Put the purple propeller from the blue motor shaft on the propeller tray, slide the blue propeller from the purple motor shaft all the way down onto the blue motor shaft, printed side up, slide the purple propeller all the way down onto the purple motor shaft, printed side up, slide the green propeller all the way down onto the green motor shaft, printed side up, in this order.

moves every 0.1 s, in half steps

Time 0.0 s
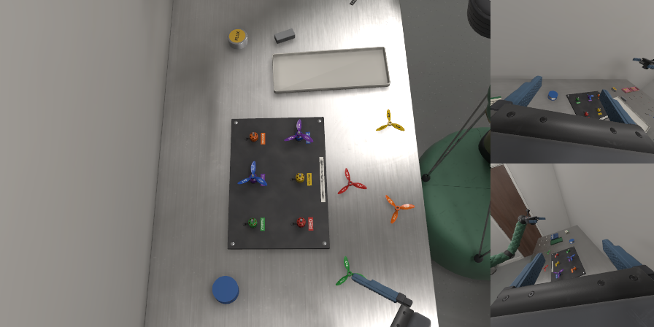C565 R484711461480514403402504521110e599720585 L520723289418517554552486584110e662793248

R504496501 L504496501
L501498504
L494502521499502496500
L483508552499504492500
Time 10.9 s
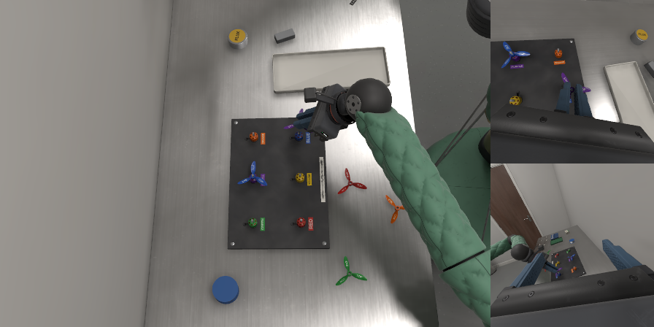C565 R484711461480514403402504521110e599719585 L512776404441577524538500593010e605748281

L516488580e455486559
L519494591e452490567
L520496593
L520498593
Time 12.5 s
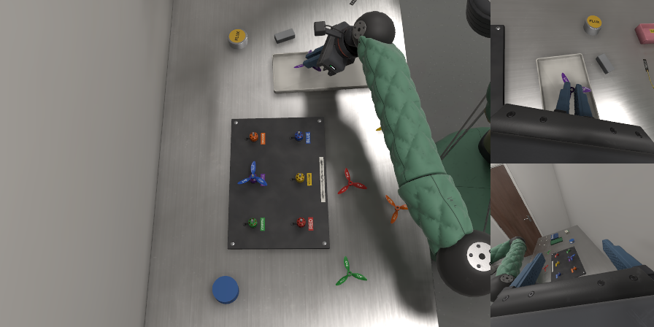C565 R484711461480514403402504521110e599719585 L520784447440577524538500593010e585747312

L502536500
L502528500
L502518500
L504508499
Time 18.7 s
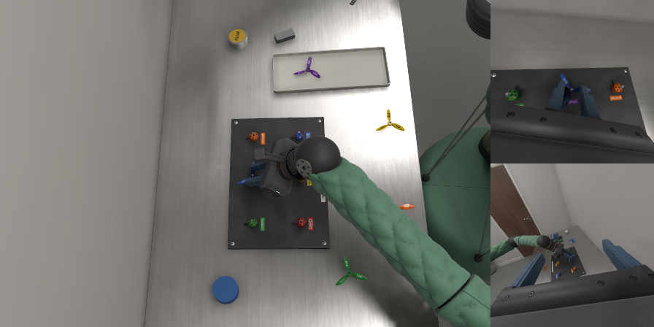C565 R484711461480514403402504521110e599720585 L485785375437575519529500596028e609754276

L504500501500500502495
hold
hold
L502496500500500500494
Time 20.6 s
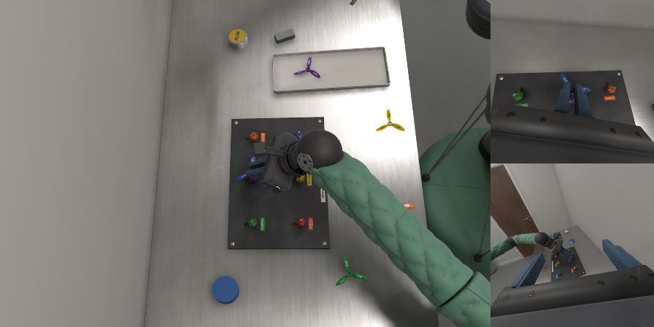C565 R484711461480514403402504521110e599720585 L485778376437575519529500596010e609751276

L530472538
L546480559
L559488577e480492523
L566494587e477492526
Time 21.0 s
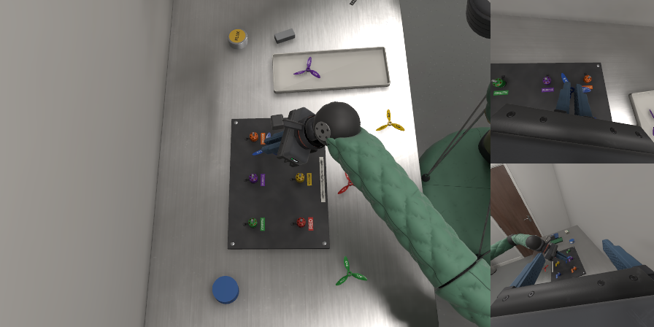C565 R484711461480514403402504521110e599720585 L496775390437575519529500596010e607748278

L566498589e474496530
L563502582e471500536
L559504577e471498538
L546512559
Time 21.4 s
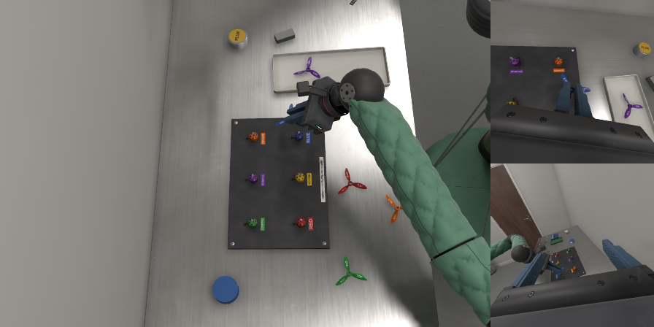C565 R484711461480514403402504521110e599719585 L508776407437575519529501596010e602746284

L532516538
L517508517
hold
L502498500
L502498500
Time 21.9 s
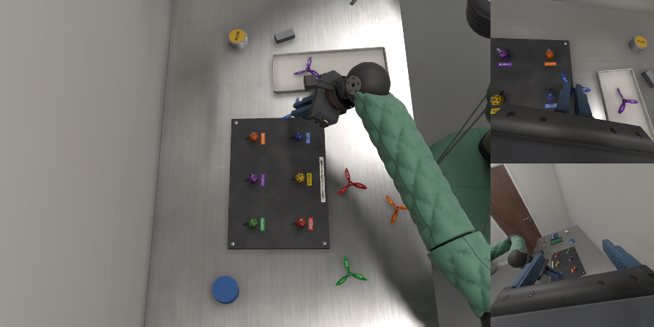C565 R484711461480514403402504521110e599719585 L511778411437575519529500596010e600747287

hold
hold
hold
L502498498
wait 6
L504496490
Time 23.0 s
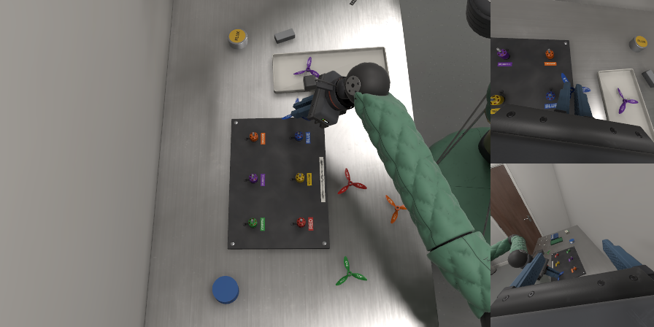C565 R484711461480514403402504521110e599720585 L511779411437575519529500596010e600747287

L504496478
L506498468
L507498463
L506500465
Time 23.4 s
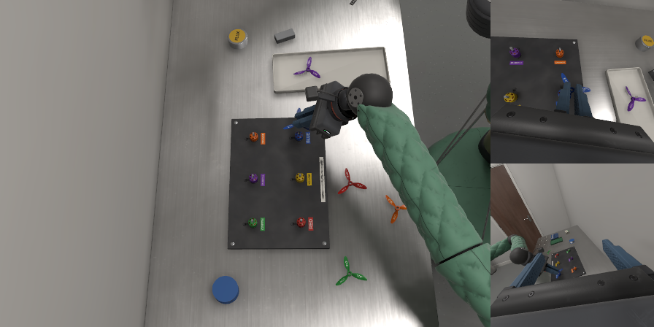C565 R484711461480514403402504521110e599719585 L512779403437575519529500596010e604748282

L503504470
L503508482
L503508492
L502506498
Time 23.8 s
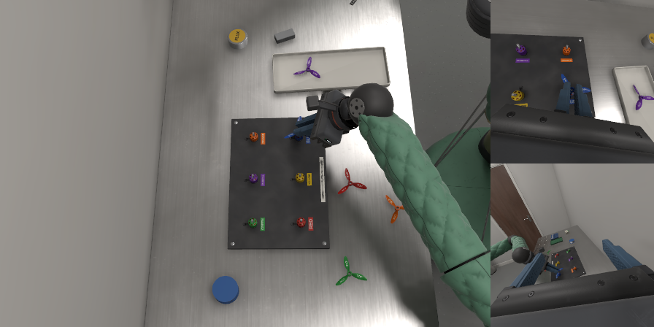C565 R484711461480514403402504521110e599720585 L512781400437575519529500596010e606750279

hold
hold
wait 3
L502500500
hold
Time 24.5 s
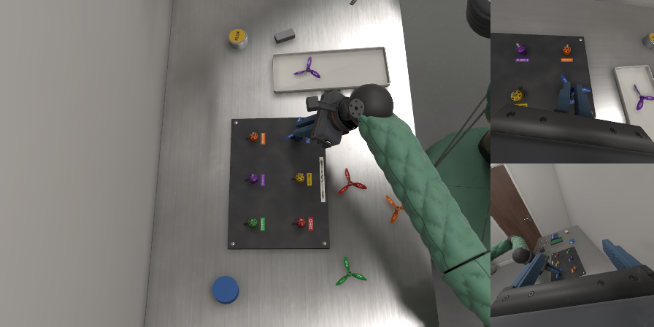C565 R484711461480514403402504521110e599720585 L512782400437575519529500596010e606750279

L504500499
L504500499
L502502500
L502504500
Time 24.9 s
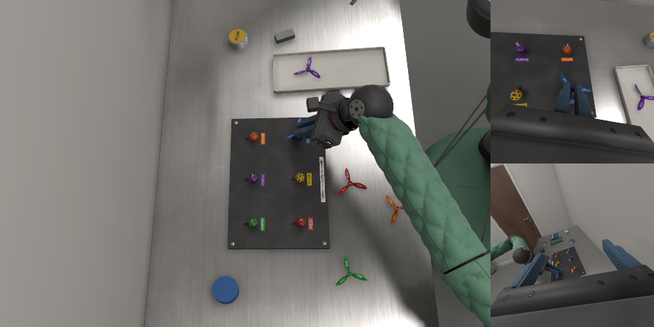C565 R484711461480514403402504521110e599720585 L512782400437575519529500596010e606751279

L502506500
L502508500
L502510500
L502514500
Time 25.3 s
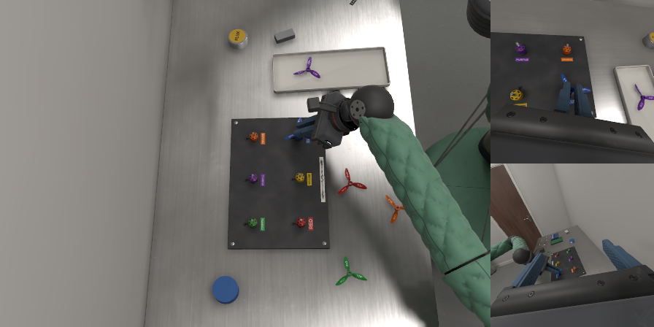C565 R484711461480514403402504521110e599720585 L512782400436574519529500596010e607751279

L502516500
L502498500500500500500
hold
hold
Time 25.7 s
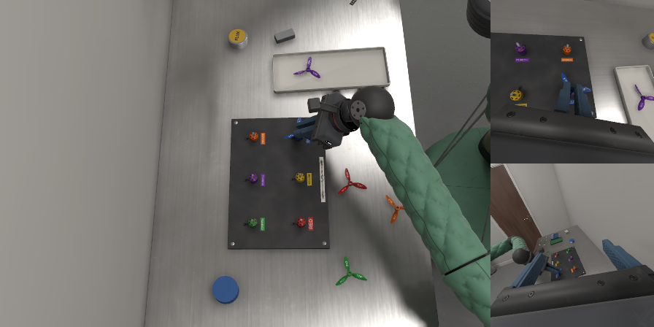C565 R484711461480514403402504521110e599720585 L512782400436574519529500596010e607752278

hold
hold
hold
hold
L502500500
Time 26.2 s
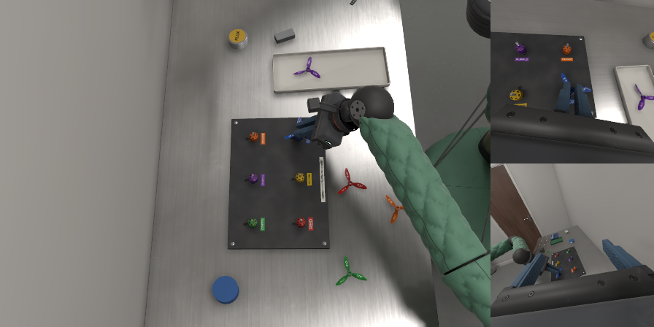C565 R484711461480514403402504521110e599720585 L512782400436574519529500596010e607751279

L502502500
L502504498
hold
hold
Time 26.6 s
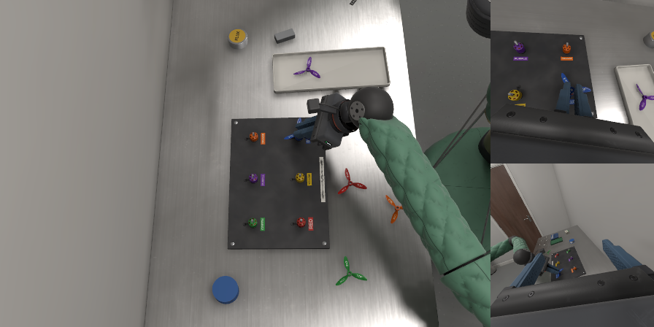C565 R484711461480514403402504521110e599720585 L512783400436574520529500596010e607752278

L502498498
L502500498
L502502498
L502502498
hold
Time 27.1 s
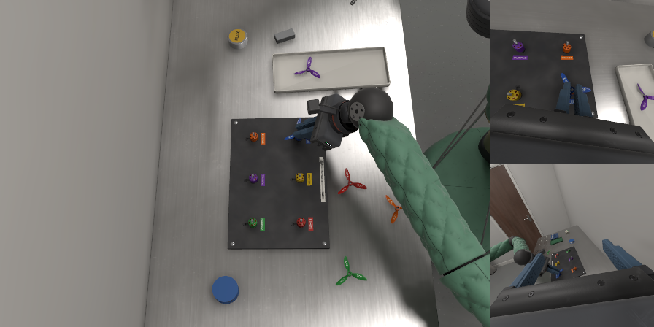C565 R484711461480514403402504521110e599720585 L512784400436574520529500596010e607753278

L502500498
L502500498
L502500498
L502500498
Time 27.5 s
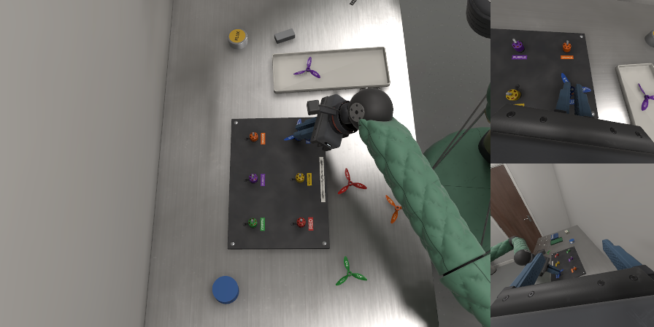C565 R484711461480514403402504521110e599720585 L512785400436574520529500596010e607753278

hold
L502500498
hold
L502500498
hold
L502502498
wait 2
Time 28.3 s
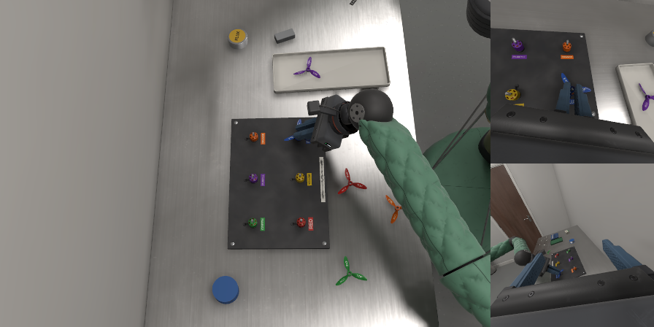C565 R484711461480514403402504521110e599720585 L512785400436574520529500596010e607754278

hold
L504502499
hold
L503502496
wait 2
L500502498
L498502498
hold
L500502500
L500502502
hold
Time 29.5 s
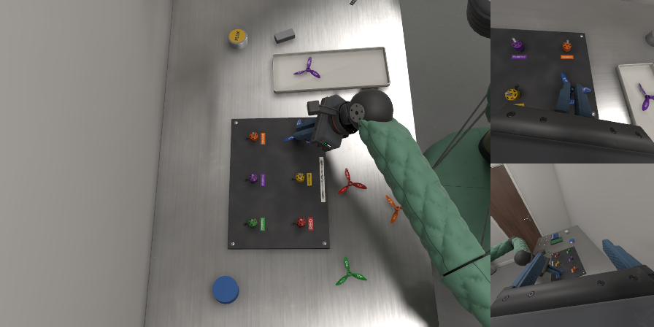C565 R484711461480514403402504521110e599720585 L512785400436574519529500596010e607754279

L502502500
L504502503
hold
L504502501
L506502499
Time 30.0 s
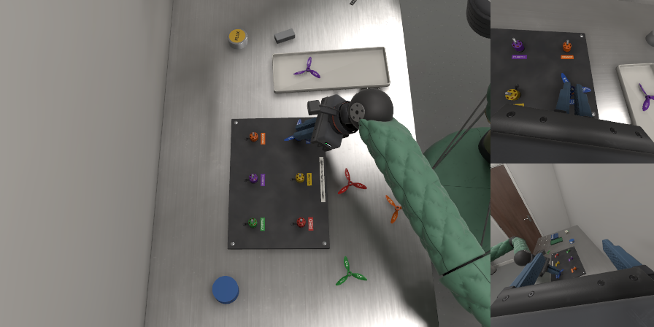C565 R484711461480514403402504521110e599720585 L512785400436574519529501596010e607753279

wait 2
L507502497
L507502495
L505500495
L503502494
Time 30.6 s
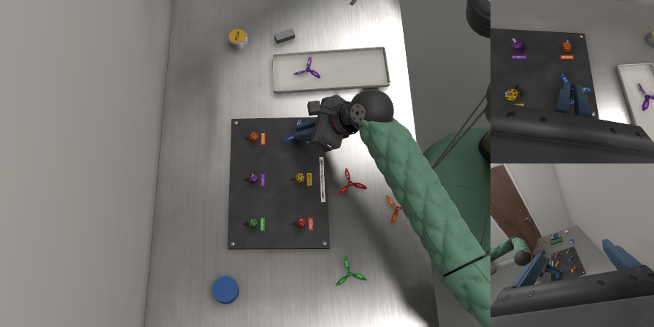C565 R484711461480514403402504521110e599720585 L512785400435574520530500596010e607754278

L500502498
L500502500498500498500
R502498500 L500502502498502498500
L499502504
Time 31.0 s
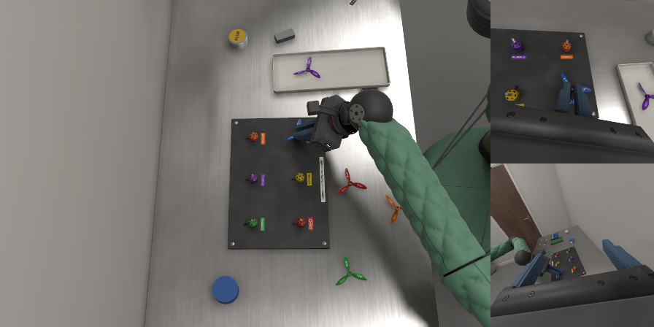C565 R484711460480514403402504521110e599720585 L512785400436574520530500595010e607754278

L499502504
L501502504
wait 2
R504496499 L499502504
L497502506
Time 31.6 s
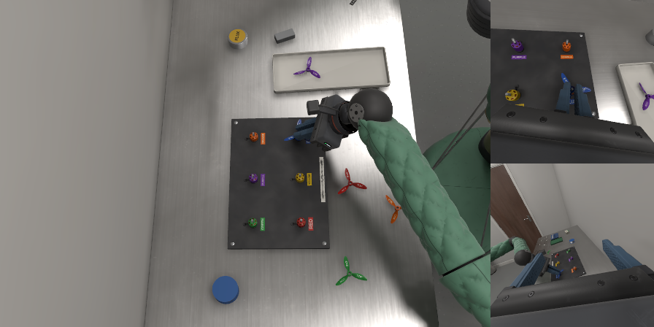C565 R484711461480514403402504521110e599720585 L512785400436575520530501595010e607753279

hold
hold
L502498500500500500500
hold
hold
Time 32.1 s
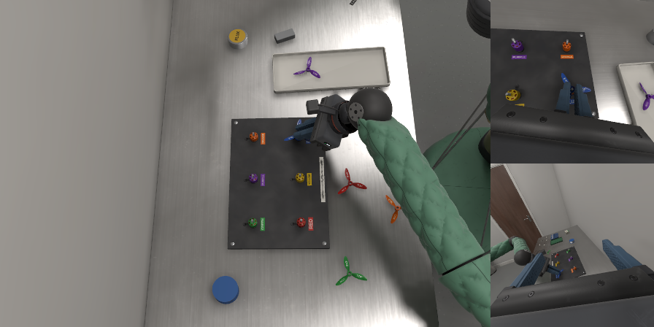C565 R484711461480514403402504521110e599720585 L512785400437575519530501595010e606753279

hold
R504496499 L502498502
L502498502500500500513
hold
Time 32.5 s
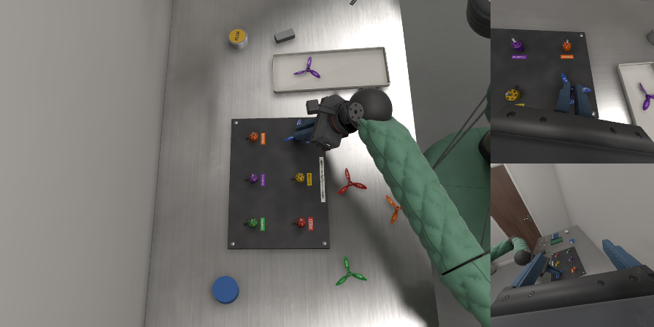C565 R484711461480514403402504521110e599720585 L512785400437575519530501595018e606753279

hold
R504496501 L502496500
hold
hold
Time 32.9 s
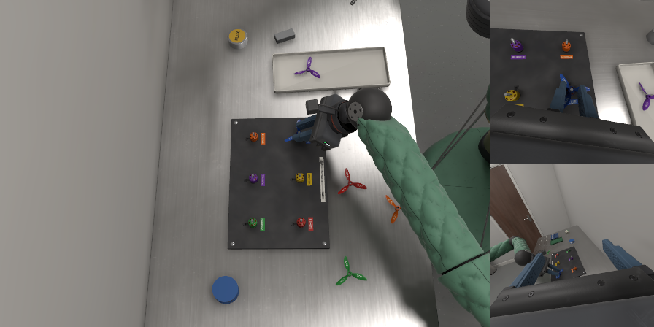C565 R484711461480514403402504521110e599720585 L512785400437575519530501595023e606753279

L502490498
L502482500
L504476501
L504472503500500500504
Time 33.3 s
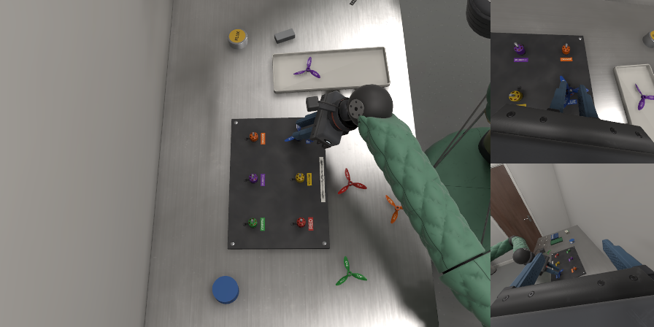C565 R484711461480514403402504521110e599720585 L512782400437575519530501595023e606752279

L505468515
L508466534500502500509
L514472561500504500500
L516482582500506500505
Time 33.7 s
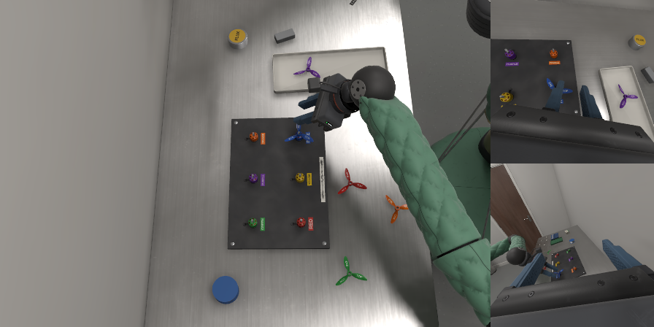C565 R484711461480514403402504521110e599720585 L513776410437575521532501595037e602748284

L520488595500508500500e454492563
L519494597500506500505e453490571
L521498597500506498500
L520502595500508498503
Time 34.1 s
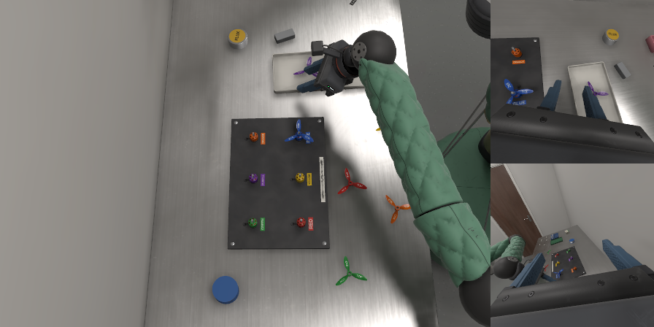C565 R484711461480514403402504521110e599720585 L517776432440576524537500593045e593746298

L517508586500506500500
R504496499 L517516576502504500500
L513524555502504500500
L509526530
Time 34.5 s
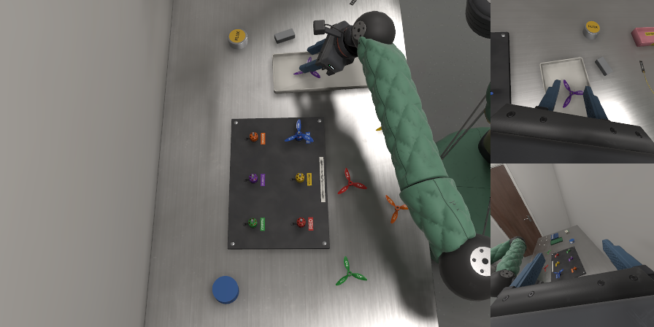C565 R484711461480514403402504521110e599720585 L520780446440576526540500592045e586748310

L506516513500502500500
hold
hold
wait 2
L502498500
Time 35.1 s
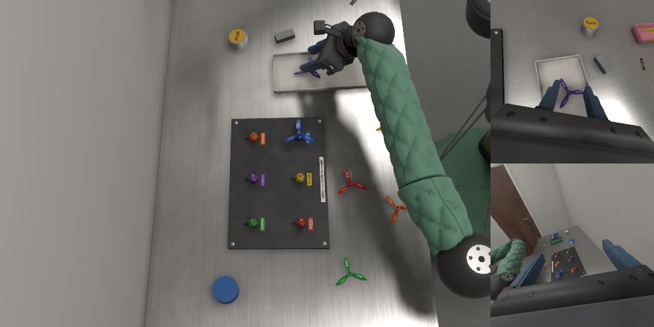C565 R484711461480514403402504521110e599720585 L520782447441576526540500591045e586749311

hold
hold
hold
L504506499500500500494
L505518497
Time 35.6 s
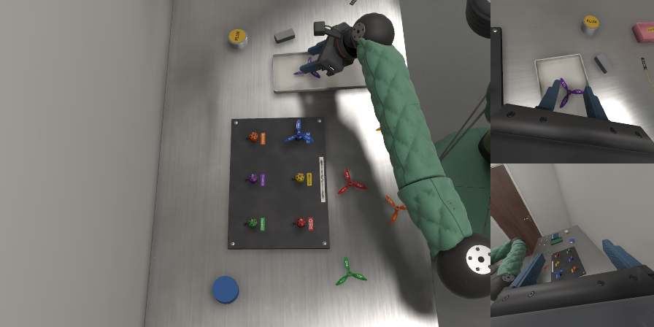C565 R484711461480514403402504521110e599720585 L520784447441576526540500591045e586750311

L503524496
L502526498
L504522501500500500494
L504516501
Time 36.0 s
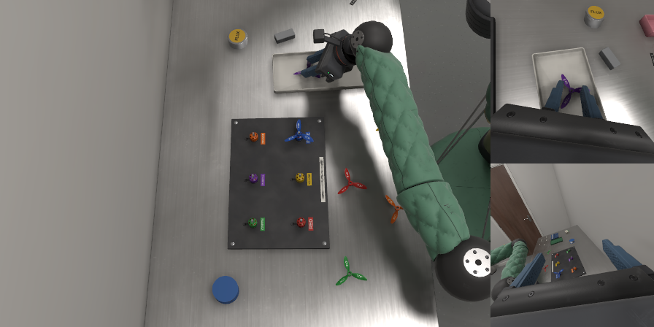C565 R484711461480514403402504521110e599720585 L520789447441576526540500591033e586753311

L504506501500500500494
hold
L502496500500500500496
hold
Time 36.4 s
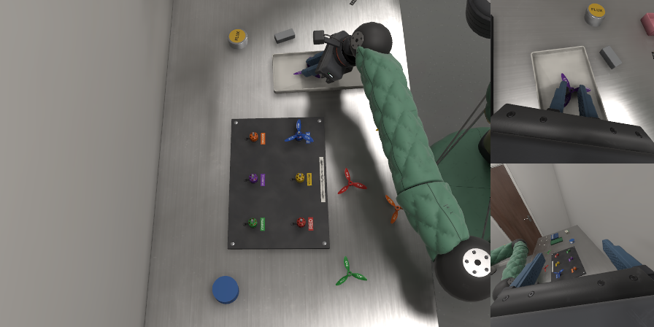C565 R484711461480514403402504521110e599720585 L520790447441576526540500591023e586754311

L502496498500500500494
hold
L502496500500500500494
hold
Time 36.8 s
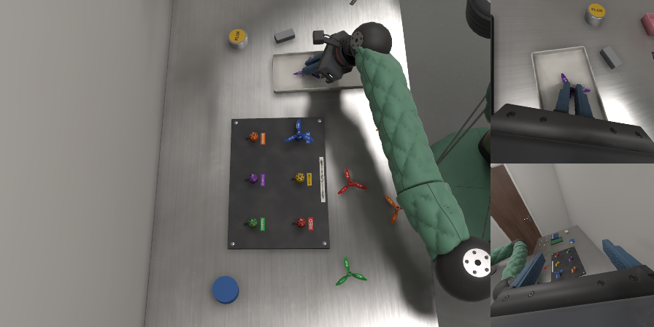C565 R484711461480514403402504521110e599720585 L520790447441576526540500591011e586754311

L504498501500500502497
hold
L502498498500500500497
hold
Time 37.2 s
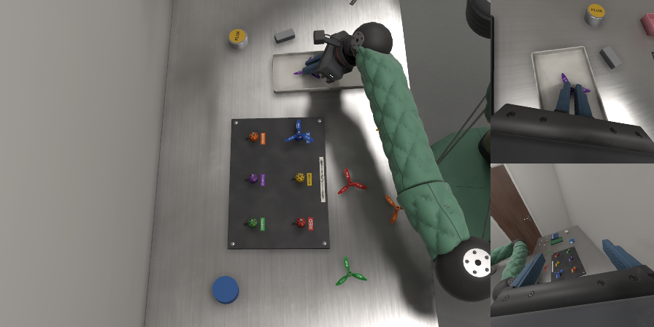C565 R484711461480514403402504521110e599720585 L520790447441576526540500591010e586754311

hold
hold
L502490500
L504480501
L504472501e497484506
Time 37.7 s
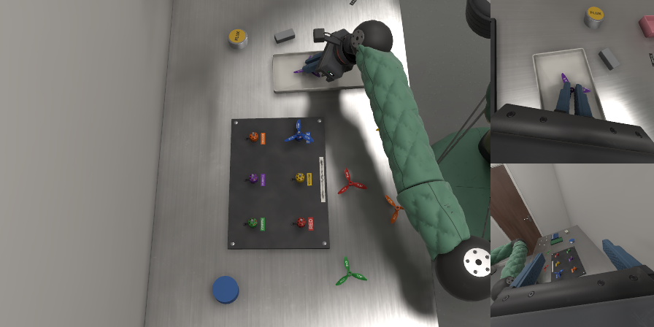C565 R484711461480514403402504521110e599720585 L520788447441576526540500591010e586753311

L502468498e497482506
L497458491e498480502
L493452481500498500500
L481452456500494500500
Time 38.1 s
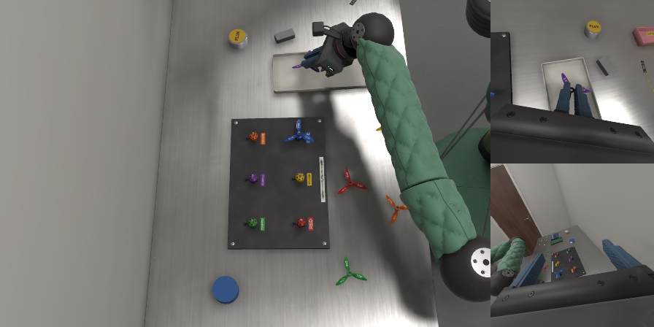C565 R484711461480514403402504521110e599719585 L518779444441576526539500592010e587747310

L470462430500492500500
L460478414500492500500
L459490410500492500500
L457496409500490500500
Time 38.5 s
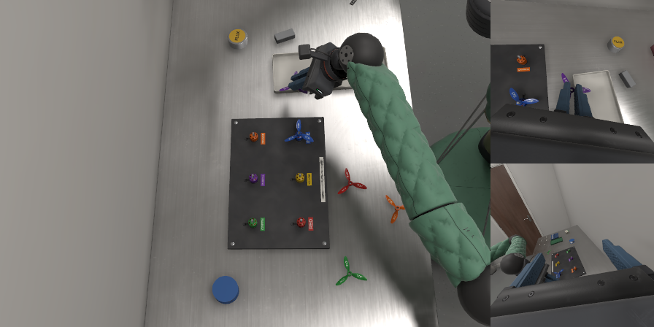C565 R484711460480514403402504521110e599719585 L509775425439576522533500594010e592746299

L459496411500490502500
L457496407500490502500e525504460
L461498410500492500500e525498464
L457498407500490500500e522502469
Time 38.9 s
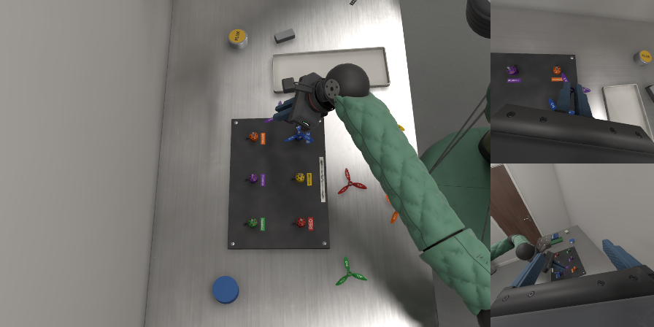C565 R484711461480514403402504521110e599720585 L500775405438576517527500596010e599746289

L457498407500490500500
L460500414500492500500
L465506421500494502500
L474512441500496502500
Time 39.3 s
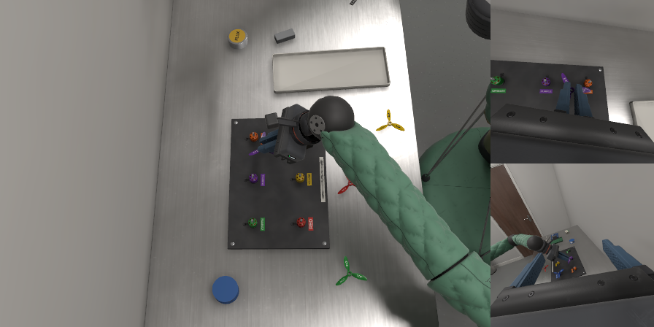C565 R484711461480514403402504521110e599720585 L491777386437576514521500598010e604748282

L483514458
L493508483498498500500
hold
hold
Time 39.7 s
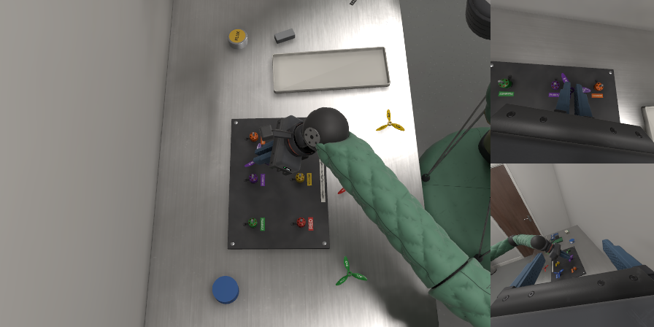C565 R484711461480514403402504521110e599720585 L489779383437576513520500598010e605750280

hold
hold
hold
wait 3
L498496487
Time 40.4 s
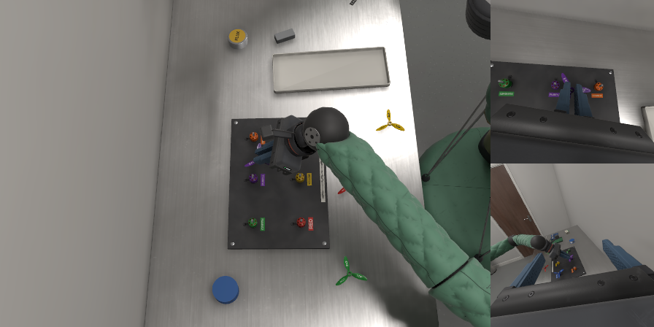C565 R484711461480514403402504521110e599720585 L489779383437576513520500598010e605750280

L490496476
L486500467
L484502465
L490508474
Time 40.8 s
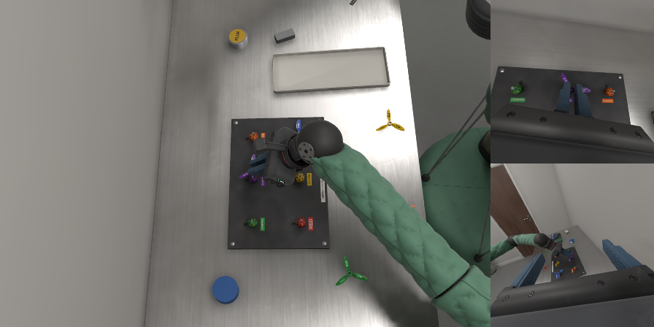C565 R484711461480514403402504521110e599720585 L485779375437576513520500598010e607751278

L496510487
L500506498
hold
hold
hold
